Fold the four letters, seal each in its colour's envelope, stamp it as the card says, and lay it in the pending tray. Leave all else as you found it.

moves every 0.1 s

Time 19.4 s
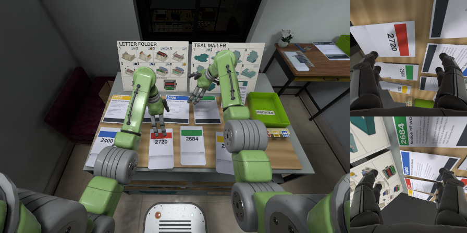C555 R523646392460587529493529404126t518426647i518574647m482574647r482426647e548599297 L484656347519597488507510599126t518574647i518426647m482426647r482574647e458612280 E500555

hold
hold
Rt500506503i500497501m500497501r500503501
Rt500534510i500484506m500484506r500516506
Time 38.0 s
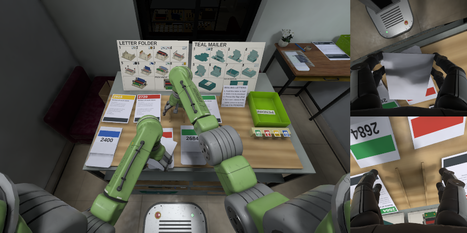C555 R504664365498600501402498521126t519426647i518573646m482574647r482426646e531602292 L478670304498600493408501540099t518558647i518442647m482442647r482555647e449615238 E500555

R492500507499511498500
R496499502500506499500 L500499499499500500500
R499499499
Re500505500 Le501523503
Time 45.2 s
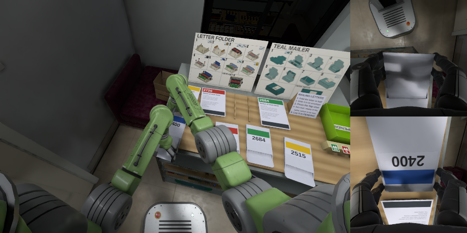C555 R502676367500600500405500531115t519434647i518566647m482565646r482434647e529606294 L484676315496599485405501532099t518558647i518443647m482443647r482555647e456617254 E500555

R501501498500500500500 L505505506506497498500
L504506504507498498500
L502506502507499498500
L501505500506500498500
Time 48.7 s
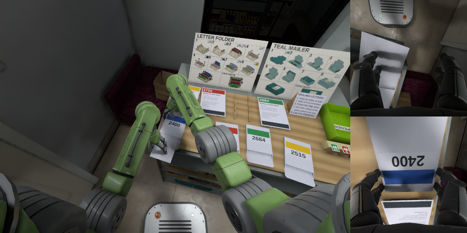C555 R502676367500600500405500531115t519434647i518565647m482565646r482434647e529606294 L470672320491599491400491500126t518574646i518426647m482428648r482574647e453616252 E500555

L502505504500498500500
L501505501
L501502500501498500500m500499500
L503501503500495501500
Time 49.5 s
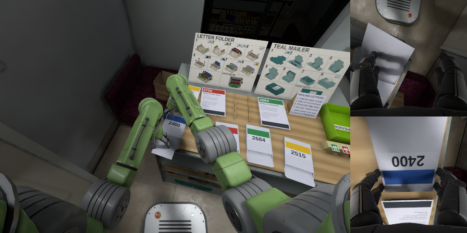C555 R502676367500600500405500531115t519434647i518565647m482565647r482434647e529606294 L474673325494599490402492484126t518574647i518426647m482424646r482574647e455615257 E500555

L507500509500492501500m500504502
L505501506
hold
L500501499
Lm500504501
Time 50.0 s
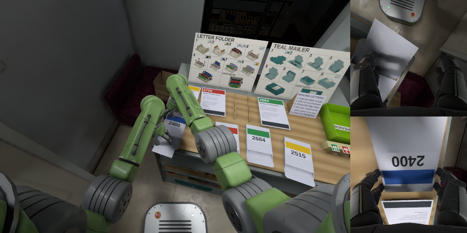C555 R502676367500600500405500531115t519434647i518565647m482565647r482434647e529606294 L475673328494599490403492479126t518574646i518426647m482425647r482574647e456615260 E500555

L500500498
L499497496499501501500
L497493494499504501500
L493493489500508501500
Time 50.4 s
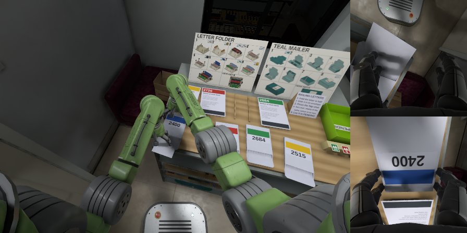C555 R502676366500600500405500531115t519434647i518565647m482565646r482434647e529606294 L474672326493599490402492483126t518574646i518426647m482428647r482574647e456614259 E500555

L491496486500511500500m500499500
L493503487500510500500m500498499
L496507493
L499506498
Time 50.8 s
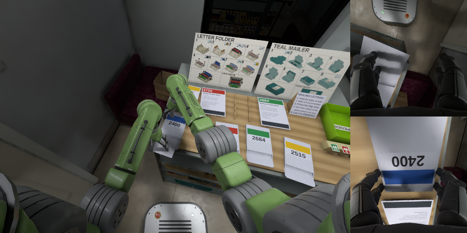C555 R502676367500600500405500531115t519434647i518565647m482565646r482434647e529606294 L472673322492599491401492493126t518574647i518426647m482427647r482574647e454615254 E500555

L502502502500498500500m500499500
L505501505500494500500
L507500508500491501500
L508500510500491501500
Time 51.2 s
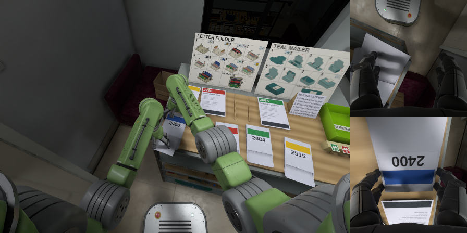C555 R502676367500600500405500531115t519434647i518565647m482565646r482434647e529606294 L473673324493599490401492486126t518574647i518426647m482425646r482574647e455615257 E500555

L507500509500492500500
L504500506500495500500
L502499503
L501495500
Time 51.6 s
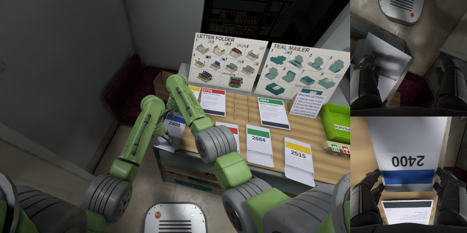C555 R502676366500600500405500531115t519434647i518565647m482565646r482434647e529606294 L475673327494599490403492479126t518574647i518426647m482425646r482574647e456614260 E500555

Rt500509501i500486502m500482503r500518503 L499490495
L496490485
L492493474
L490494467
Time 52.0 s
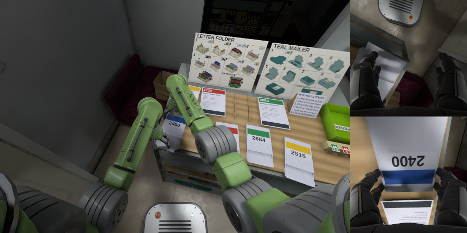C555 R502676366500600500405500531115t519434647i518565647m482565647r482434647e529606294 L473670320493599490403492479126t518574647i518426647m482426647r482574647e454613254 E500555

L490495466
L492496472
L494497480
L497498490
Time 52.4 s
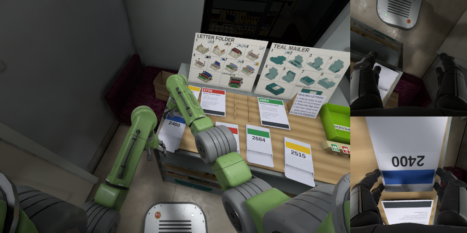C555 R502676367500600500405500531115t519434647i518565647m482565647r482434647e529606294 L469668310494599490403492479126t518574647i518426647m482426647r482574647e451615244 E500555

L499500496
hold
hold
Re500499501 L500500500500503500500e501505502
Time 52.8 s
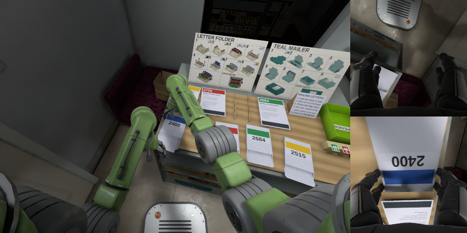C555 R502676367500600500405500531115t519434647i518565647m482565647r482434647e529606294 L469668310493599490403491479126t518574647i518426647m482426647r482574647e451615243 E500555

L499501501500506500500
L497502502500510500500
L496503502500513500500
L496505502500514500500
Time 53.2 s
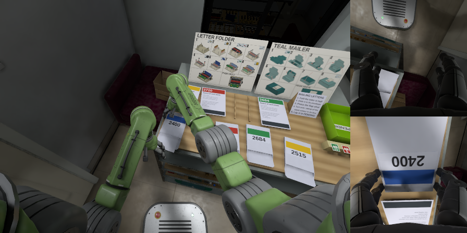C555 R502675367500600500405500531115t519434647i518565647m482565647r482434647e529605294 L468669311492599491400492495126t518574647i518426647m482426647r482574647e451617244 E500555

L496507502500514501500
L498510502500509501500
L500513503500504500500
L501510504
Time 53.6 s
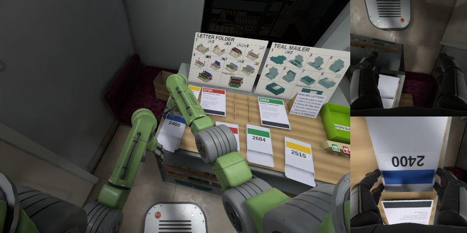C555 R502675367500600500405500531115t519434647i518565647m482565647r482434647e529605294 L467673312491599491401491506126t518574647i518426647m482426647r482574647e451620244 E500555

L502504506
L504500509500498500500
L505499511
L505499509501498500500
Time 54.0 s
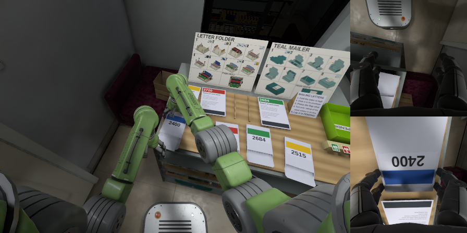C555 R502675367500600500405500531115t519434647i518565647m482565647r482434647e529605294 L468674316491599491400491504126t518574647i518426647m482426647r482574647e452620248 E500555

L503499506
L501494502
L501491501
L503493505500498500500
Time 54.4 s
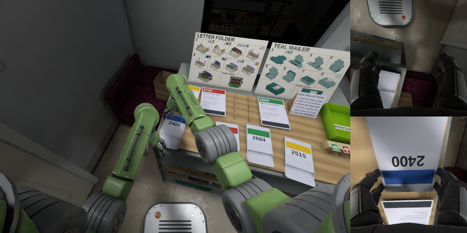C555 R502675367500600500405500531115t519434647i518565647m482565647r482434647e529605294 L469672318491599492400491503126t518574647i518426647m482426647r482574647e453620250 E500555

L505497510500496500500
L504502509
L502506503500498500500
L501505500
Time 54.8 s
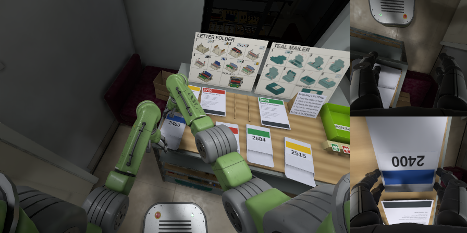C555 R502675366500600500405500531115t519434647i518565647m482565647r482434647e529605294 L470673321492599491400491499126t518574647i518426647m482425646r482574647e454619253 E500555

L502502501500498500500
Re500499501 L504501504500495501500e502503507
L506501507500492501500
L507501508500491501500m500502501
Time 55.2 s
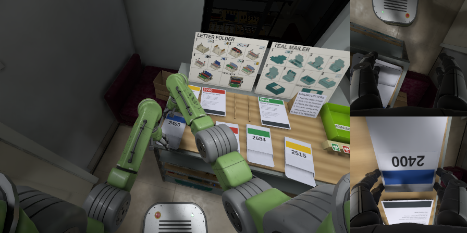C555 R502675367500600500405500531115t519434647i518565647m482565647r482434647e529604294 L472672323492599491401492492126t518574647i518426647m482424646r482574647e455619255 E500555

L507501509500490501500
L507501509500491501500m500503501
L507501509500493500500m500504501
L504501506
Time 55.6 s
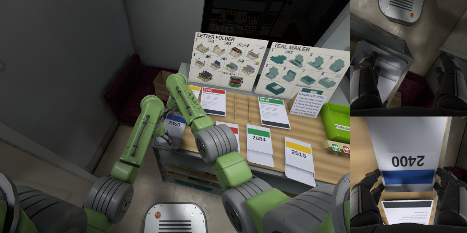C555 R502675367500600500405500531115t519434647i518565647m482565647r482434647e529604294 L475672327494599490402492480126t518574647i518426647m482425646r482574647e456618260 E500555

L502501502499498501500
L500501499m500503501
Lm500503502
L499500498500500501500
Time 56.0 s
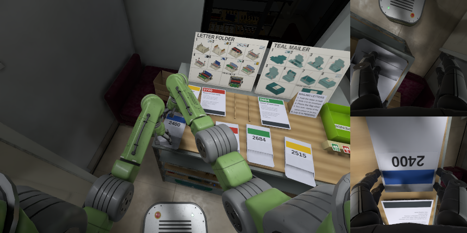C555 R502675367500600500405500531115t519434647i518565647m482565647r482434647e529604294 L475672328494599489403492479126t518574646i518426647m482426646r482574647e456618261 E500555

L499497497500501501500
L497493495500504501500
L494493489500508501500
L491497485500511500500m500499499
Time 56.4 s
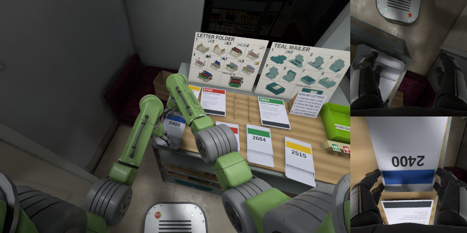C555 R502675366500600500405500531115t519434647i518565647m482565647r482434647e529604294 L473670325493599490401491487126t518574646i518426647m482428648r482574647e456617258 E500555

L492504487500509500500m500498499
L496507493500506500500
L500506498499501501500
L502502502500497501500
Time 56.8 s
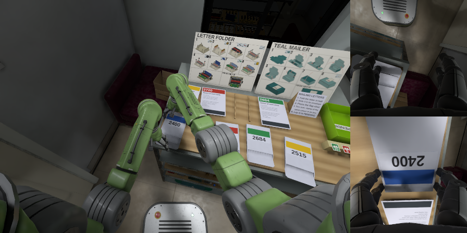C555 R502675367500600500405500531115t519434647i518565647m482565647r482434647e529604294 L472672322492599490401491494126t518574647i518426647m482427647r482574647e454619255 E500555

L505500506500494500500
L507500508500491500500
Rt500509502m500483503r500517503 L508499510500491500500
L507499509500492500500
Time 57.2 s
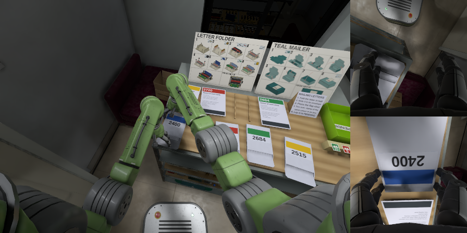C555 R502675366500600500405500531115t519434647i518565647m482565647r482434647e529604294 L474672326493599490402491483126t518574647i518426647m482426647r482574647e456618259 E500555

L505500506
L502499503
L500494499
L499490495
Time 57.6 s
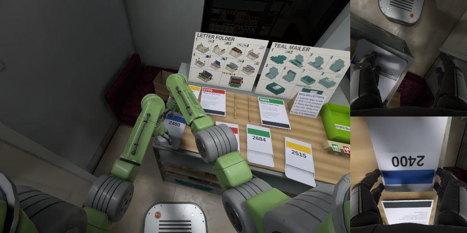C555 R502675366500600500405500531115t519434647i518565647m482565647r482434647e529604294 L475671327493599489403491479126t518574647i518426647m482426647r482574647e456617261 E500555

L496490485
L492493474
L490494467
L489494466
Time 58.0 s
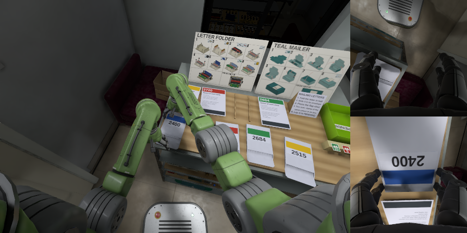C555 R502675366500600500405500531115t519434647i518565647m482565647r482434647e529604294 L472668317493599490403491479126t518574647i518426647m482426647r482574647e454615252 E500555

L491496472
L494498480
L498499490
L500499496
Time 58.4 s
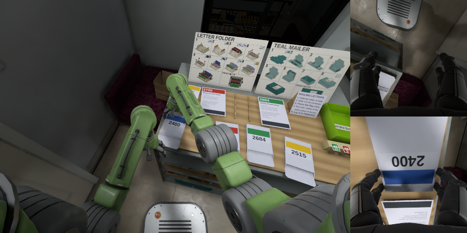C555 R502675367500600500405500531115t519434647i518565647m482565647r482434647e529604295 L470667310493599490403491479126t518574647i518426647m482426647r482574647e451615244 E500555

hold
hold
R500499498497500501500 L499502496503500499500
R499497496494500502500 L497503493506500498500
